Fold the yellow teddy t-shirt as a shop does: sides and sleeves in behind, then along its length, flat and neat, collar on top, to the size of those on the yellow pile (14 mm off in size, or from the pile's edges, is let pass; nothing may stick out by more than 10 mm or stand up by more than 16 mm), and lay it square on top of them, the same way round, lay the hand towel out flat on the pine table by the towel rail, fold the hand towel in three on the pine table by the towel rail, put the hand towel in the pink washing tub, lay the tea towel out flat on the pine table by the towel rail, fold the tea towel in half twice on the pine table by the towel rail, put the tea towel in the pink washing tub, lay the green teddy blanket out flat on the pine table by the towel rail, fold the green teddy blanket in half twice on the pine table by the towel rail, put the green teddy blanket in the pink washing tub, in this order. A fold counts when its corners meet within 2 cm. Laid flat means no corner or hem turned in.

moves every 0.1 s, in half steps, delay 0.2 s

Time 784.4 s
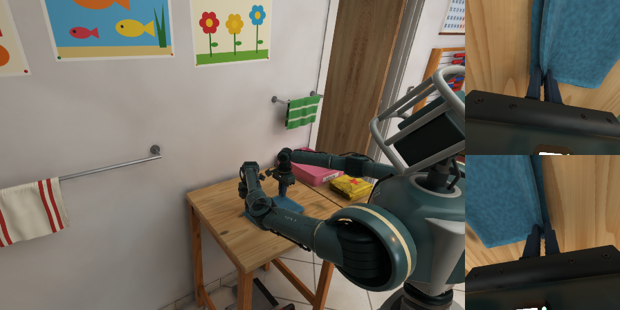C526 R565688523500600500448500585009e628625484 L522689492500600500552500415007e529633417

L500500500
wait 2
R499500502500500500504 L499500502500500500505
R498500503500500500517 L498500503500500500518
R498498503 L497498505
R498498503500500500528 L497498505500500500520
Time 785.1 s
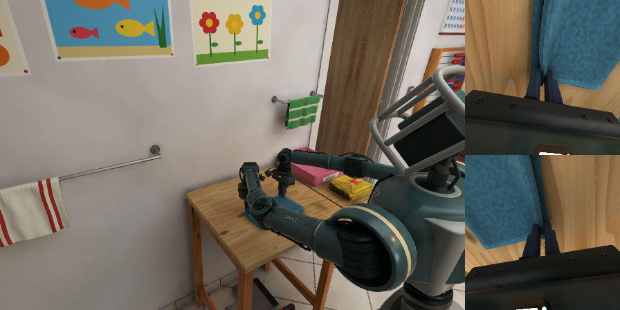C526 R565688524500600500448500585009e628625483 L521690492500600500552500414013e530633418

R499494502 L498492503
R500488500500500500537 L500488504500500500514
R500484500 L498484503
R500484500500500500525 L499484502500500500508
R505484492 L504482493
